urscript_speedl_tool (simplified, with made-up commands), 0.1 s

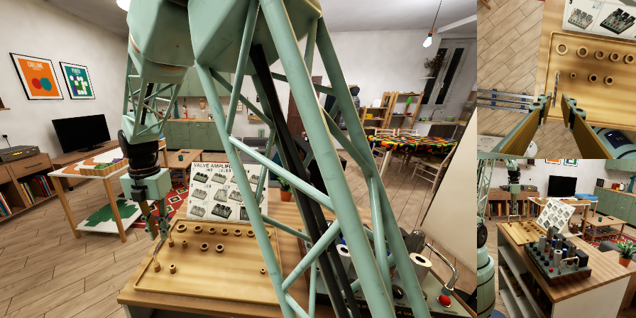R -290 464 489, 2 100 -1, 99 -2 -10, 27. Base. Head -17 20. Camera 1485, 0 34 94, 100 0 0

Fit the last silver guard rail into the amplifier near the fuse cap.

speedl(in_tool([0.000, -0.001, 0.015, 0.00, 0.00, 0.00]), a=5)
rq_move(216)
set_base([0.000, 0.000, 0.00])
set_head([0.00, 0.00])
